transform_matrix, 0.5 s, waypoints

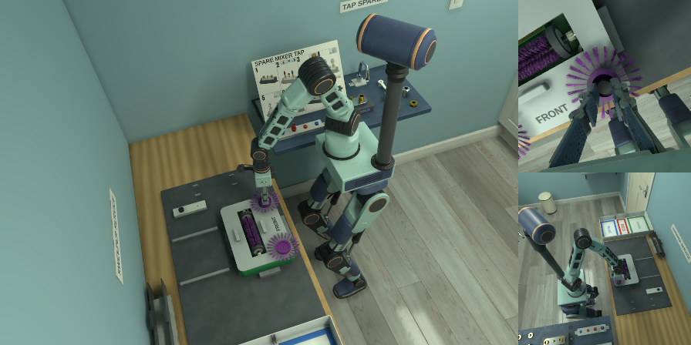R 378 45 101, 3 -2 -100, -22 -98 1, 21. Base. Camera 594 1131 1490, -13 -66 -74, -95 30 -10
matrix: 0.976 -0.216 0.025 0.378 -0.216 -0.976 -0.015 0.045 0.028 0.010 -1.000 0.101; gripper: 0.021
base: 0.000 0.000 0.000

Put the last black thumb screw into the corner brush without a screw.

matrix: 0.974 -0.225 0.025 0.378 -0.225 -0.974 -0.016 0.044 0.028 0.010 -1.000 0.106; gripper: 0.032
